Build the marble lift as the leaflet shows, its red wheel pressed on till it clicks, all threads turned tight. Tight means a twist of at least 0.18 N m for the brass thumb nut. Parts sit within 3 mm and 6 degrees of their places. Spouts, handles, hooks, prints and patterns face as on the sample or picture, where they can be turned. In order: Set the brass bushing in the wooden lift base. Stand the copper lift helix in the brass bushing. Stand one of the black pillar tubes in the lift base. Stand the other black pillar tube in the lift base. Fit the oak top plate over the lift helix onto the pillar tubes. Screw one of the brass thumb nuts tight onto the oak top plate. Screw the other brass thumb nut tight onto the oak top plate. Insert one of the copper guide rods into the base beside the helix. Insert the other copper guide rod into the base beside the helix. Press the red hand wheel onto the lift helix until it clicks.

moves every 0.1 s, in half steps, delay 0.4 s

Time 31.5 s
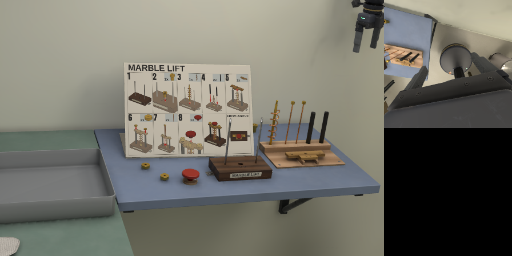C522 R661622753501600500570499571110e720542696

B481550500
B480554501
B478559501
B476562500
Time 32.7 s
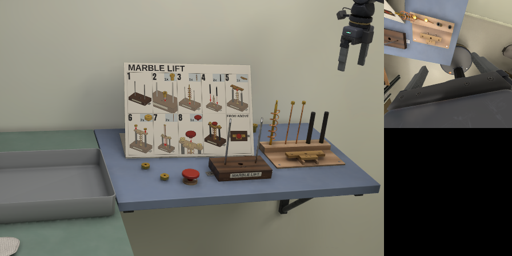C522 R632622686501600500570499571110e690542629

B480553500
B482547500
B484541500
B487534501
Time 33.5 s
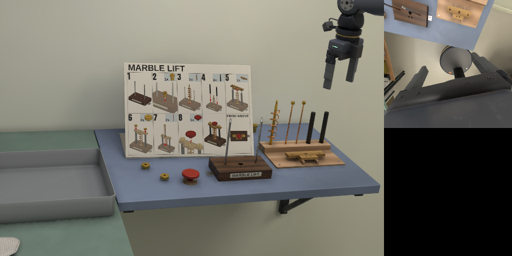C522 R611622640501600501570499571110e671542585

B505504494
B514508484
B525514472
B535520462
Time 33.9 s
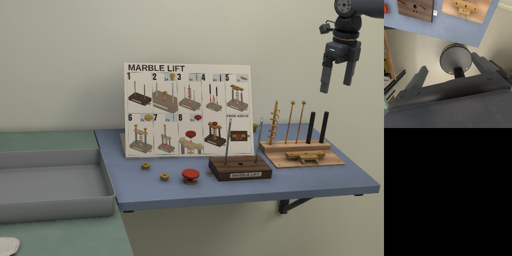C522 R609622636501600501570499571110e668542579

B543525453
B550528445
B554530440
R501500502 B557531438
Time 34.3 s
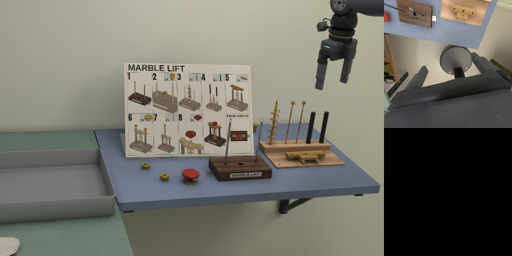C522 R606621645501600501575499566110e660542584

B556531438
B556531438
B553529441
B547526448
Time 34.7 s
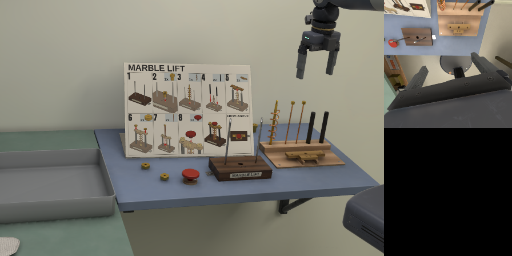C522 R598622667501600500585499552110e641542597

B539522456
B530518466
B521512477
B510506488
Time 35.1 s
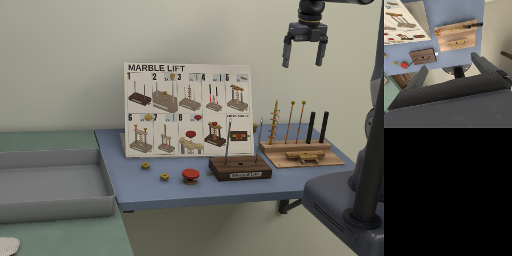C522 R595622693501600500594499534110e625542614

hold
hold
hold
hold
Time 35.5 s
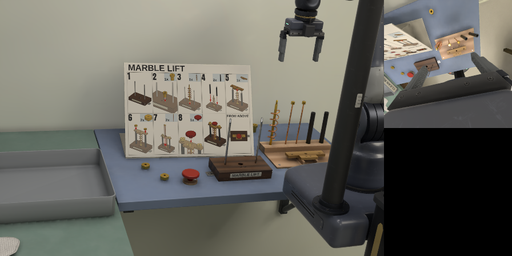C522 R595622701501600500596499529110e619542622

R499502507500498500460
R496510518500494500460
R493536532500490500460
R488560544500486500460
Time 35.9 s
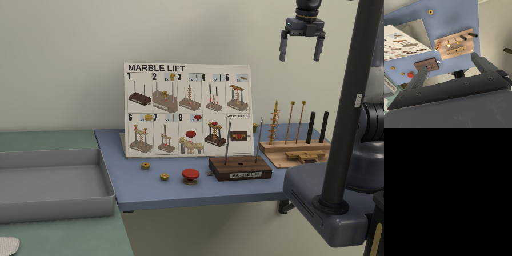C522 R595622701501600500596499529110e619542622

R483574551500482500460
R479582553501482502460
R476584551501482502465
R475584549500480500500
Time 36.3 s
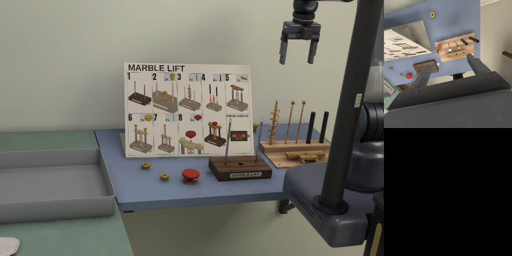C522 R593631709501600500593499537078e616545630

R472584548500480500500
R471584546503482501500
R468584546503482501500
R467584544501480502500
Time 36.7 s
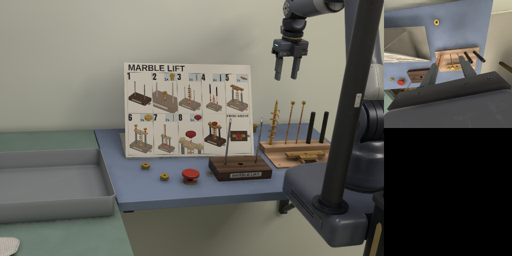C522 R588647719501600499587500549046e611553646

R466584542501480502500
R464584539501482502500
R466584533502482499500
R473580525502484499500
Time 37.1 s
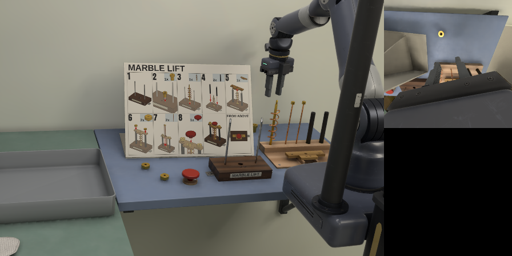C522 R581666729501600500579500561038e605565660

R482566513501488502500
R491548505501494502500
R497524499
hold
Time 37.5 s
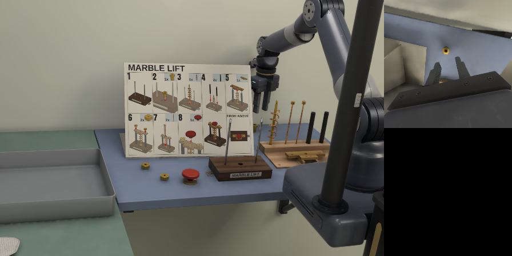C522 R574685737501600500571499571038e599579670

hold
hold
hold
hold
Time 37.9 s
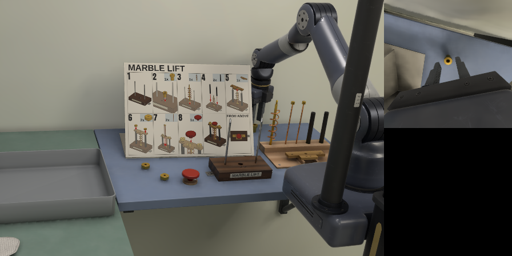C522 R572692737501600500569500573038e597584673

R503498498500498500500
R505498497
hold
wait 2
R500506500
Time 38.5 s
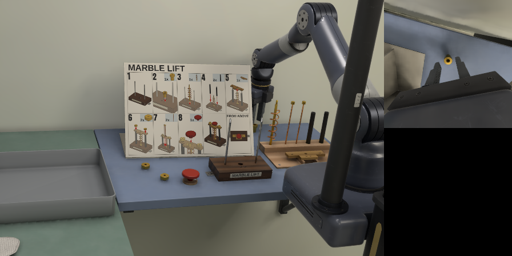C522 R573691737501600500568500573038e598583673

R500516500
R502518499501502502500
R502514499
R502508499
hold
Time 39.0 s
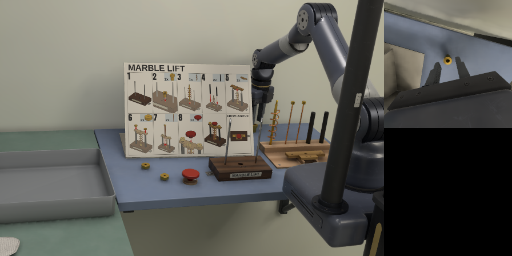C522 R573694737501600500568500573038e597584673

R502500499
hold
hold
hold
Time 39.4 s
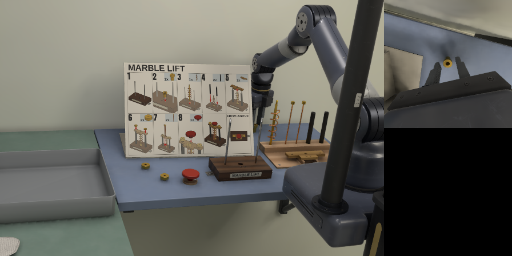C522 R573696737500600500569500573038e597585674

R501498497500500500462
hold
R502498499
hold
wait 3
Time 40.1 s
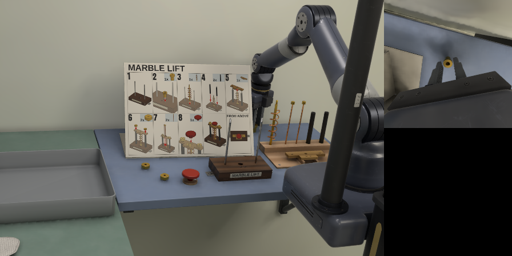C522 R573696737500600500569500573021e597586674

hold
R504476500
R507452501
R506422499
R503404498
R502392499
R501392497
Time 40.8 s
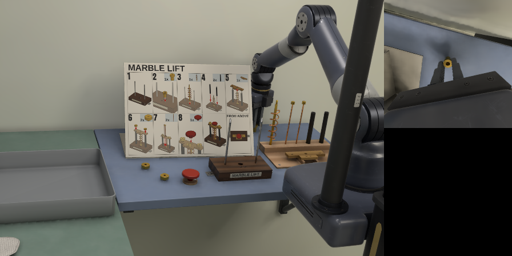C522 R573691738500600500569500573020e598583672

R501396490500496500500
R502410478500492500500
R504436459499492498500
R505458440499492498500
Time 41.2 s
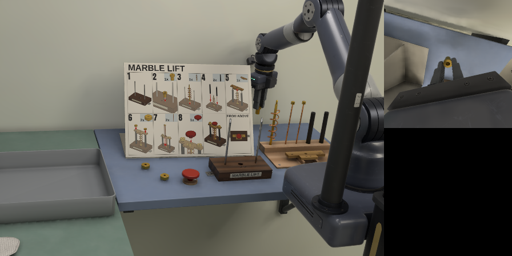C522 R574672737500600500569500573020e601572666

R504486417500490500500
R499506402498490501500
R496518392498490501500
R493524391500490500500
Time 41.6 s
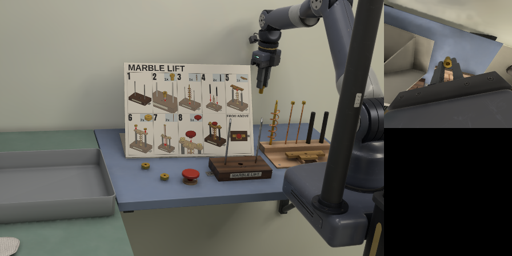C522 R574655731501600500565499576020e603562656

R491526390500490500500
R486526393500490500500
R479526394498488501500
R476526396498488501500
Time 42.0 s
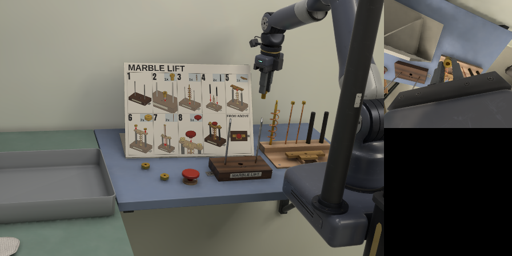C522 R573658707500600501558499581020e604553643

R471528397498490501500
R469526400500490500500
R463526402500490500500
R459526404498490501500
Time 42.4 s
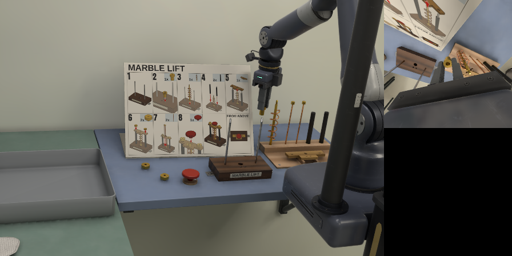C522 R568664685500600500551500586020e603548633

R463528418498490501500
R469534433498492501500
R477546456498494501500
R490556478498494501500
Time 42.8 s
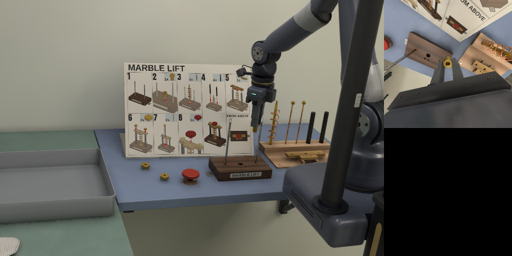C522 R560670666501600501545499589020e599547625

R498552492
R501540497
R502522499
R503508501
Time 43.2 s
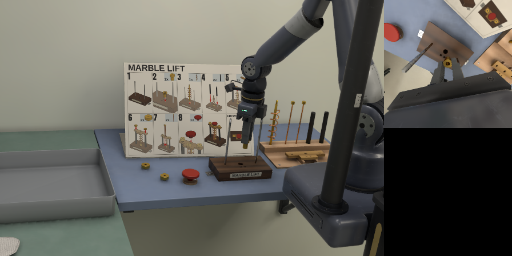C522 R554679653500600500540500592020e590550626

hold
hold
hold
R499500503
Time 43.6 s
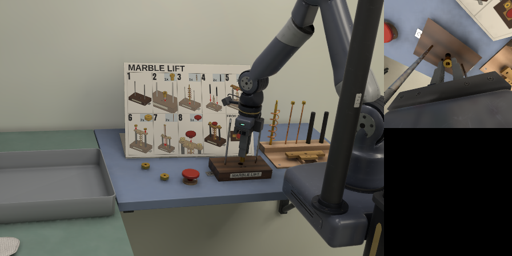C522 R553686653500600500539500592020e586553629

R496500505502498499500
R496500505
R498504501
R500508500
R502510499
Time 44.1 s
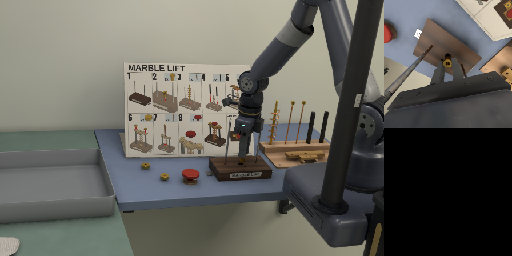C522 R553686653500600500539500592020e586553629

R502508499
R502508499
R503508501
R503512501
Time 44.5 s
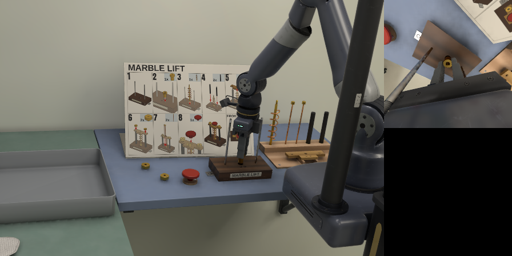C522 R552688654500600500538499592020e584555630

R503518501
R503516501
R502498499
R503498501
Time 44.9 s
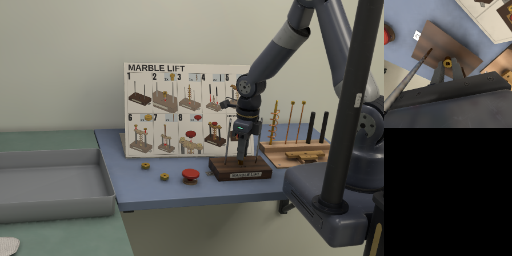C522 R552689653500600500538500592020e584555630

hold
hold
hold
hold
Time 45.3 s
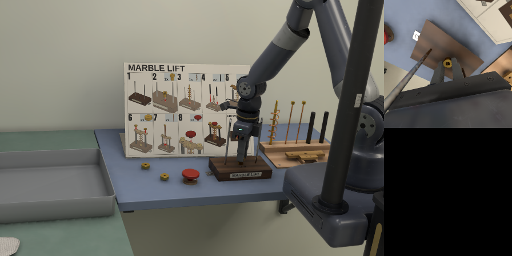C522 R552690653500600500538500592020e583556631

hold
R503502501
R503506501
R503510501
R503516501
R503520501
R503522501
R503526501
R503528501
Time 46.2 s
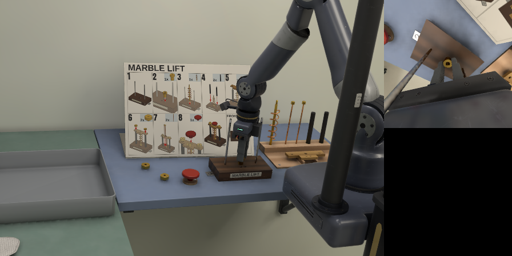C522 R552690653500600500538500592020e583556631

R503526501
R503526501
R503524501
hold
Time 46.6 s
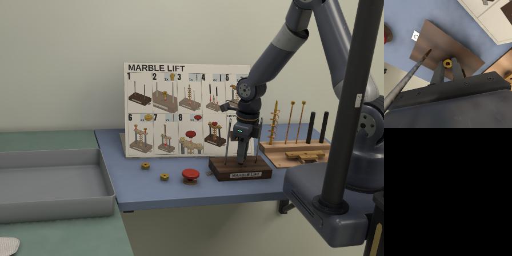C522 R552692653500600500538500592020e582557632

hold
R503508501500500500512
R503500501
hold
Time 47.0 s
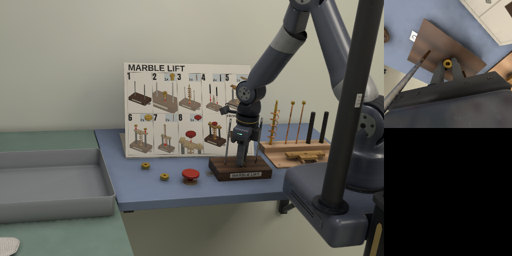C522 R552694653500600500538500592020e581558633

R502496499
R502498499
hold
hold
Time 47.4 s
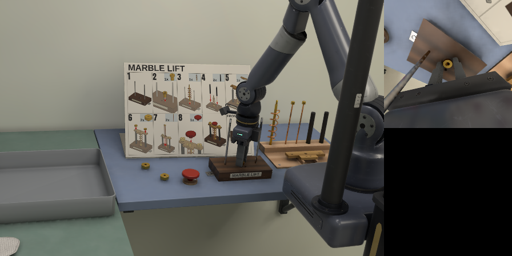C522 R552694654500600500538500592032e581558632

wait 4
R501500502
hold
hold
hold
R502478499
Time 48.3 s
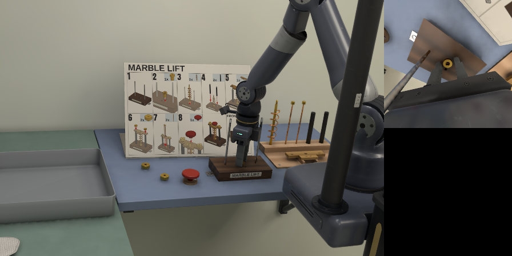C522 R552694654500600500538500592032e581558632

R502454499500502500500
R504424502500508500500
R507402508500514500500
R515400522500520500500
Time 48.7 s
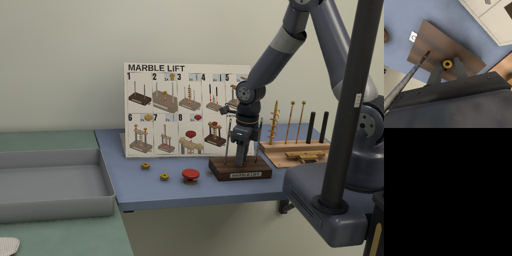C522 R552692654500600500538500592032e582557632

R526410538500526500500
R539426561499530498500
R550444575499528498500
R555458586500530500500
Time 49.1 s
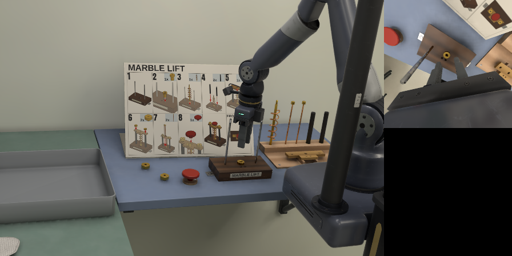C522 R554673656500600501547499588032e595548623

R557466589500530500500
R559468593502530499500
R558470591502528499500
R555474586502528499500
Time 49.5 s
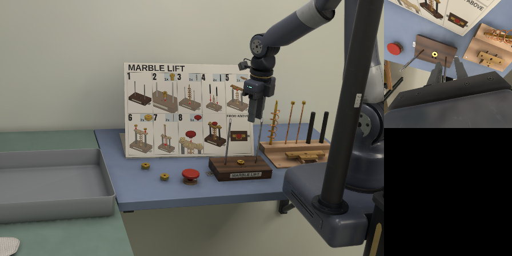C522 R565659674500600500568500574032e605544623

R549482578499524498500
R536498555499518498500
R519516530502510499500
R509530511
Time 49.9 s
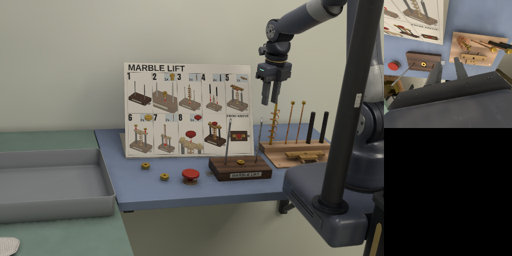C522 R576653690500600500580499560032e609545629

R504540502
R502540499500500500500
R501532497
R501518497
